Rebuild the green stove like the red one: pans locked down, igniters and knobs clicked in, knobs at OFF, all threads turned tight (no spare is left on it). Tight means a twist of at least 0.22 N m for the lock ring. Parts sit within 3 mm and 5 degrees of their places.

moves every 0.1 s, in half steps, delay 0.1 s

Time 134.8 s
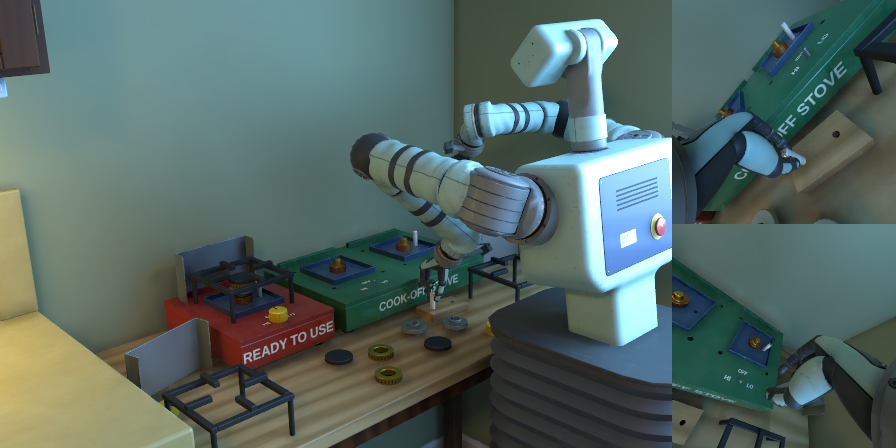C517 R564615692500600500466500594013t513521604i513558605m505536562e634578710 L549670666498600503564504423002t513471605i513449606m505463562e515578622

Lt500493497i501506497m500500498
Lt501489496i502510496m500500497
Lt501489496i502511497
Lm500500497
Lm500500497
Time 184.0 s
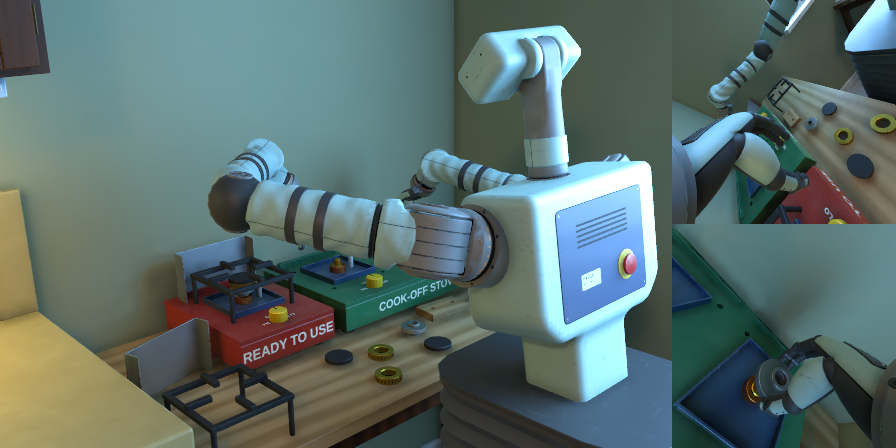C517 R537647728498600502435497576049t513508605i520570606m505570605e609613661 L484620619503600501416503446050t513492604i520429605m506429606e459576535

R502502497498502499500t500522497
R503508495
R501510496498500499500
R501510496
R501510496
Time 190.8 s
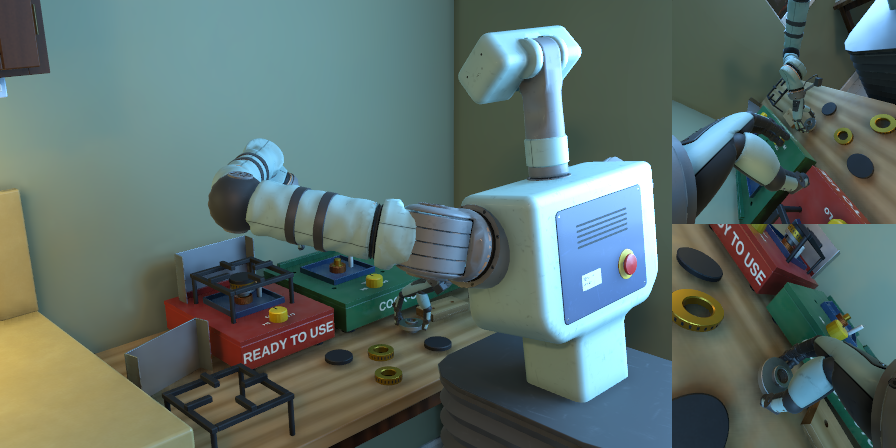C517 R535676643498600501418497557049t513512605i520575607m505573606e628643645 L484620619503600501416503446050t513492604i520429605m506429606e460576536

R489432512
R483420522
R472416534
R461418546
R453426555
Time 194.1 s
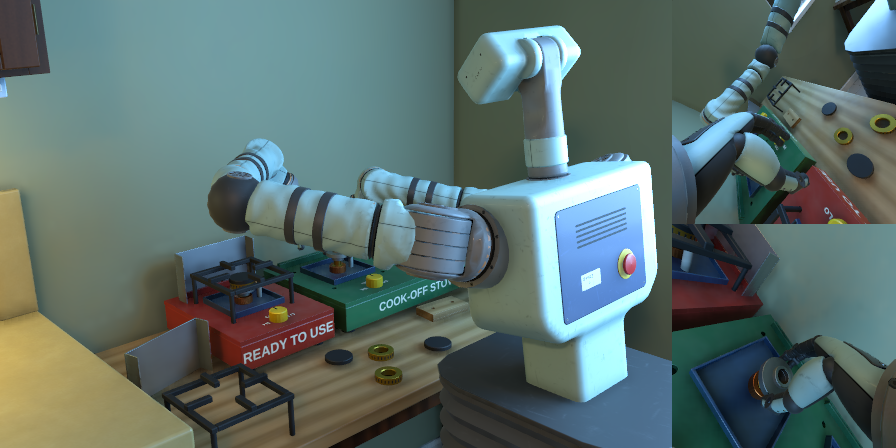C517 R495650691497600502418497557049t512512605i520575607m505573605e585615652 L484620619503600502416503446050t513492604i520429605m506429606e459576535

R504508498
hold
hold
hold
R504496498t500514498i499498500m500487498
Rt500505500i500499500m500495500
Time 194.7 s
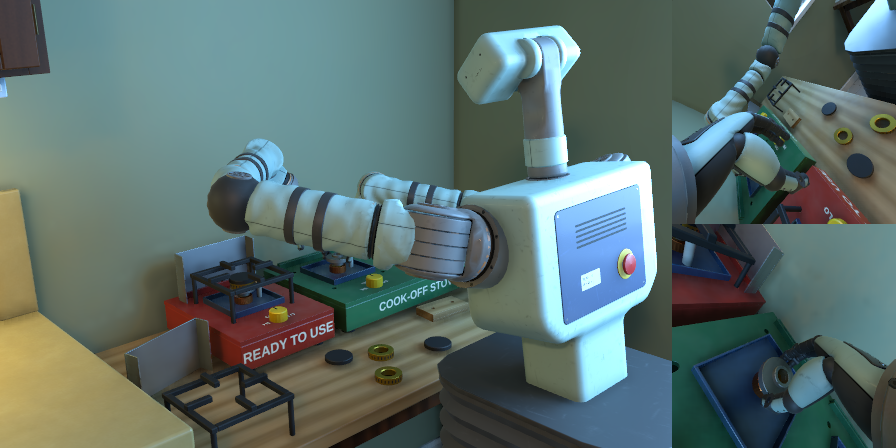C517 R495653691498600502418497557050t513512605i520575607m505574606e585616651 L484620619503600502416503446050t513492604i520429605m506429606e459576535

Rt500499500i500501500m500501500
R504492498t500499500i500501500m500501500
R504480498t500498500i500502500m500501500
R505466493t500498500i500502500m500502500
R509462472500502500500t500493500i500505500m500505500
R516466448500506500500t500483500i500508499m500510500
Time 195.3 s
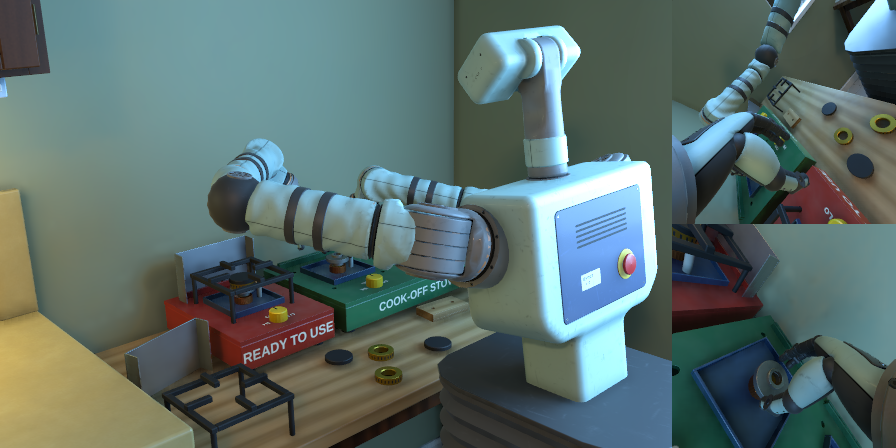C517 R496648690497600502418497557055t513509605i520578607m505577606e585615652 L484620619503600501416503446050t513492604i520429605m506429606e459576535

R525478425500508500500t500484499i500508498
R529492408498508499500i500506498m500506499
R529500404498510499500i500505498
R529504401498510499500e514528493
R529508401498510499500
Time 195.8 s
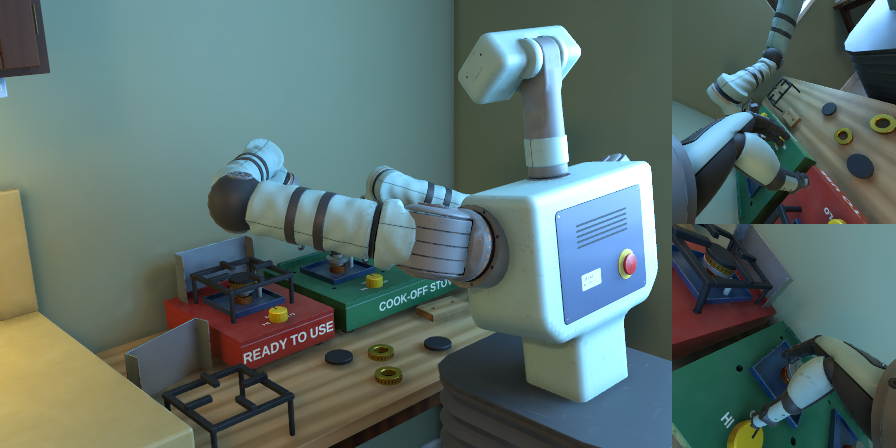C517 R502645668497600502423497564080t513493604i520585606m505586605e592622652 L484620619503600501416503446050t513492604i520429605m506429606e459576535

R530512402498510499500
R529518404498508499500i500503499
R528520403498508499500i500502499
R528524403498510499500
R528528405498510499500
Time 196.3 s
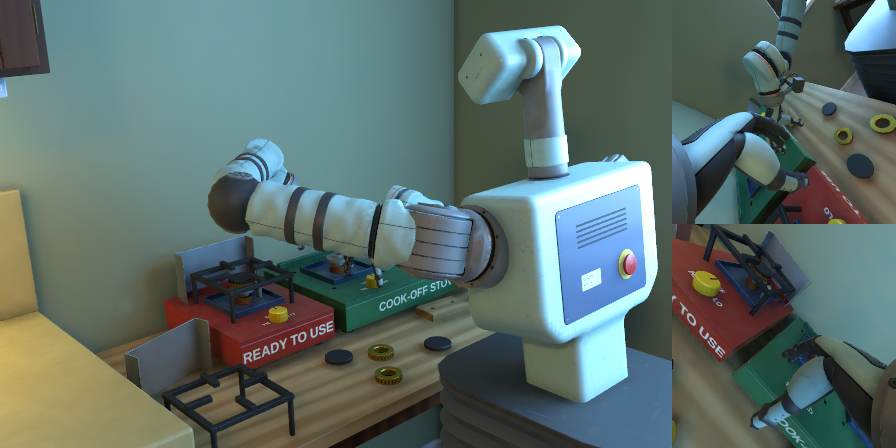C517 R509650641497600502429497570081t513492604i520585606m505587605e594632647 L484620619503600501416503446050t513492604i520429605m506429606e459576535

R526536409498508499500i500502499
R524544415500508500500
R520548431500508500500
R517548451498506499500e504524473
R510540471
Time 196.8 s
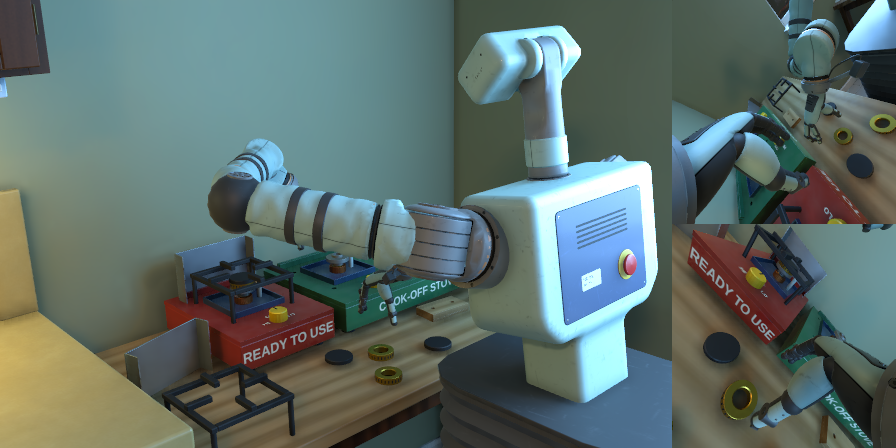C517 R515662619498600502435497576080t513492604i519583606m505587605e593644635 L484620619503600502416503446050t513492604i520429605m506429606e459576536

R505528489500502500500
R504514498
hold
R503498499
hold
R503500499t500505500i501502499m500496500
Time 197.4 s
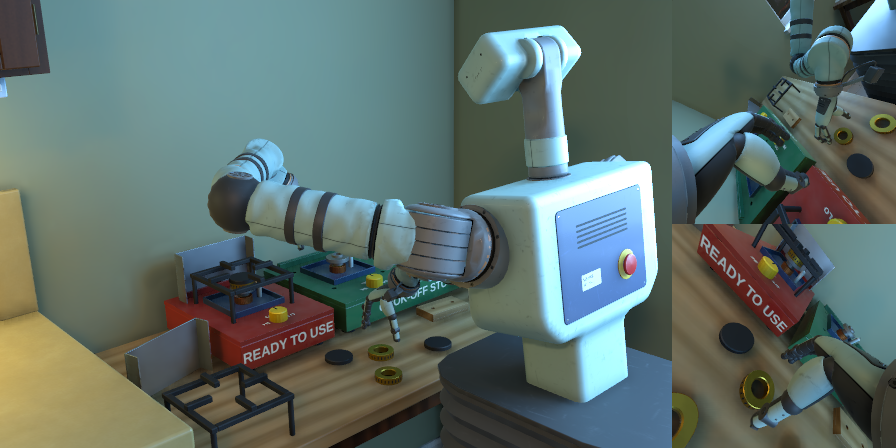C517 R516668617498600502436497577080t513492604i519583606m505587605e594646633 L484620619503600502416503446050t513492604i520429605m506429606e460576536

R502514501501500498500t500507500i501500499m500494500
R502528501t500507500i500500499m500494500
R503536499t500507501i500501499m500494501
R503536499t500507500i500502498m500494500
R501530498t500506500i500503498m500495500
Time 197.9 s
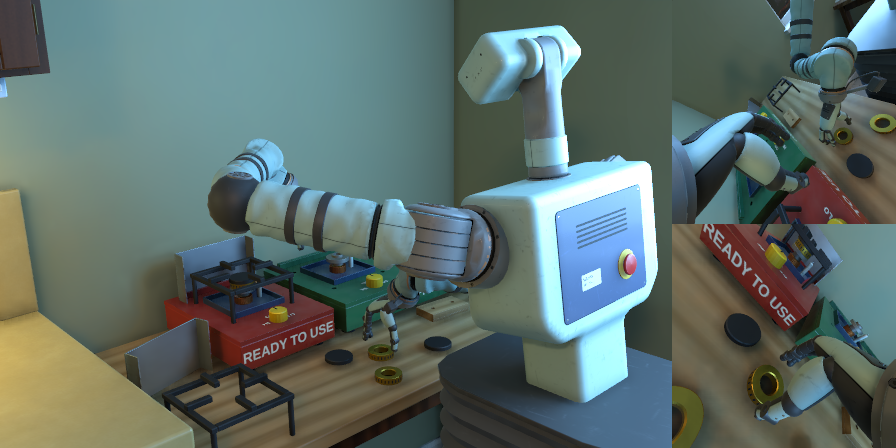C517 R516675617499600502436498577066t513501604i520579607m505579605e595647633 L484620619503600502416503446050t513492604i520429605m506429606e460576536

R500520500t500505500i500508498m500495500e502494508
R503508499t500505500m500495500
Rt500505500m500495500
Rt500505500m500495500
Rt500499500m500495500
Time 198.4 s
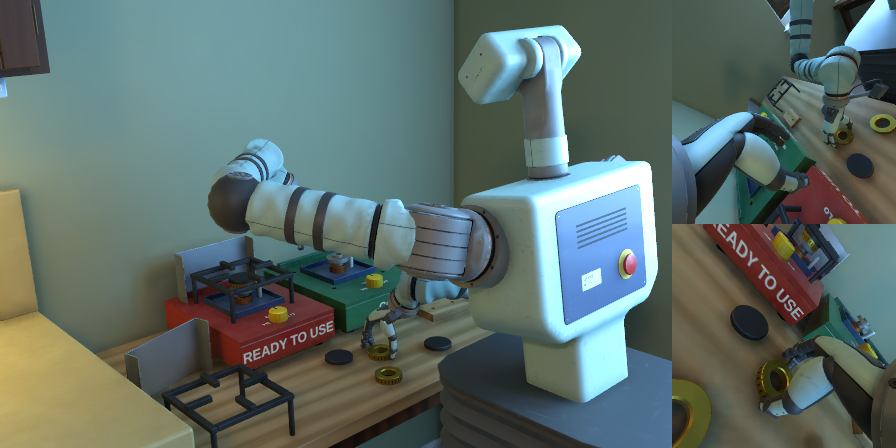C517 R516679617499600502436498577058t513509604i520587605m505571605e596647634 L484620619503600502416503446050t513492604i520429605m506429606e460576536

Rt500504500i500498501m500498500
Rt500511499i500494501m500495499
Rt501520497i500491502m500493498
Rt501520497i500492502m500491498
Rt500518497i500494501m500487498
Rt500515498i500495501m500485498
Ri500497500
